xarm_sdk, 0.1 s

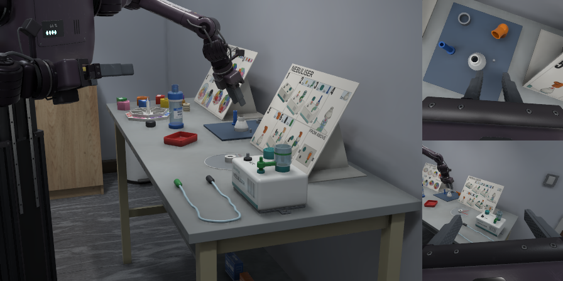R 465 -216 1157, 24 97 -7, 94 -22 26, 110. L 263 675 930, 20 42 -88, 89 -46 -2, 33. Base. Camera 1159 -995 1312, -50 82 -27, 86 51 -1
right.set_servo_cartesian([464.8, -216.2, 1157.0, 104.9, -74.2, 151.5])
right.set_gripper_position(850)
left.set_servo_cartesian([262.9, 674.8, 929.9, -178.7, -27.8, 62.2])
left.set_gripper_position(254)
base.move(0.0, 0.0, 0.0)

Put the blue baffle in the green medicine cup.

right.set_servo_cartesian([464.8, -216.2, 1157.2, 104.7, -74.2, 151.7])
left.set_servo_cartesian([230.3, 719.0, 923.9, -179.0, -29.4, 68.3])
